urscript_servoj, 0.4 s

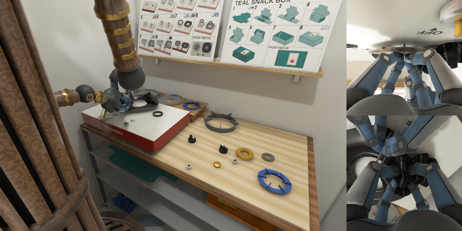R joints 3 19 -31 86 16 -109 -26, 589 -31 956, -14 4 -99, 55 83 -5, 18, tips 0 -21 176, 20 0 176, -4 17 175, -21 -4 176. L joints 1 -21 -32 104 -24 -27 -29, 525 -85 943, 79 -33 -52, -7 79 -61, 1, tips 0 12 174, 9 -1 179, -1 -9 178, -9 2 179. Torso joints 616. Base. Camera -374 -473 1362, 88 11 -47, 12 -99 -1
servoj([0.0587, 0.3363, -0.5362, 1.5089, 0.2836, -1.9028, -0.4562]) # right
rq_move(231) # right
set_thumb([0.000, -0.021, 0.176]) # right
set_index([0.020, 0.000, 0.176]) # right
set_middle([-0.004, 0.017, 0.175]) # right
set_ring([-0.021, -0.004, 0.176]) # right
servoj([0.0258, -0.3746, -0.5568, 1.8099, -0.4225, -0.4745, -0.5134]) # left
rq_move(253) # left
set_thumb([0.000, 0.012, 0.174]) # left
set_index([0.009, -0.001, 0.179]) # left
set_middle([-0.001, -0.009, 0.178]) # left
set_ring([-0.009, 0.002, 0.179]) # left
set_torso([0.616])
set_base([0.000, 0.000, 0.0000])

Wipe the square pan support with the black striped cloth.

servoj([0.0738, 0.3343, -0.5329, 1.4998, 0.2817, -1.9048, -0.4802]) # right
rq_move(250) # right
set_thumb([0.000, 0.011, 0.152]) # right
set_index([-0.025, 0.000, 0.137]) # right
set_middle([0.000, -0.027, 0.135]) # right
set_ring([0.025, 0.000, 0.136]) # right
servoj([0.0281, -0.3743, -0.5586, 1.8082, -0.4243, -0.4857, -0.5126]) # left
rq_move(255) # left
set_thumb([0.000, -0.015, 0.152]) # left
set_index([-0.042, 0.000, 0.127]) # left
set_middle([0.000, 0.040, 0.128]) # left
set_ring([0.041, 0.000, 0.127]) # left
set_base([0.000, 0.000, -0.0006])
